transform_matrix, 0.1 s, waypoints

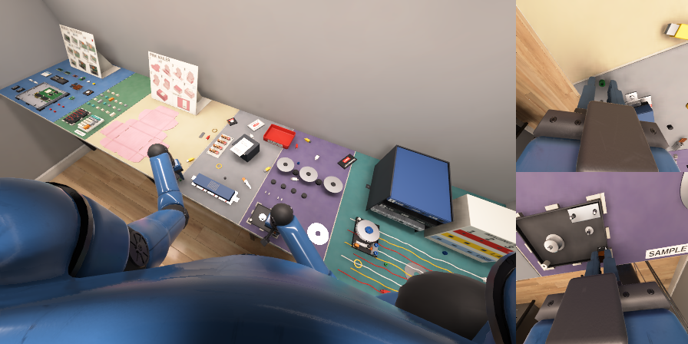R 289 -44 38, 0 0 -100, -34 -94 0, 11. L 491 492 23, 0 0 -100, 61 -79 0, 26. Base. Camera 98 10 821, 52 7 -85, 14 -99 0
right matrix: 0.941 -0.340 -0.001 0.289 -0.340 -0.941 -0.003 -0.044 0.000 0.004 -1.000 0.038; gripper: 0.011
left matrix: 0.795 0.607 0.004 0.491 0.607 -0.795 0.002 0.492 0.004 0.001 -1.000 0.023; gripper: 0.026
base: 0.000 0.000 0.000

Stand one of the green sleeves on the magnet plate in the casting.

right matrix: 0.940 -0.341 0.000 0.288 -0.341 -0.940 -0.002 -0.044 0.000 0.002 -1.000 0.030; gripper: 0.006
left matrix: 0.789 0.614 -0.004 0.491 0.614 -0.789 0.001 0.492 -0.002 -0.003 -1.000 0.020
base: 0.001 0.000 0.000
